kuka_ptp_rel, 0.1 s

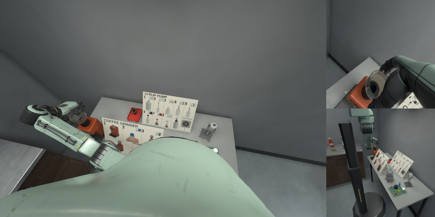R joints -76 39 77 -34 -99 57, 348 623 299, 0 0 -100, 99 14 0, 103, tips 19 -5 149, 31 117 150, 8 118 149, -14 49 77. Torso joints 775. Base. Head 12 57. Camera 98 14 961, 53 11 -84, 20 -98 0

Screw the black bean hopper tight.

PTP_REL {A1 1.21, A2 -1.60, A3 3.01, A4 3.88, A5 2.49, A6 -7.90}
GRIP(102.7)
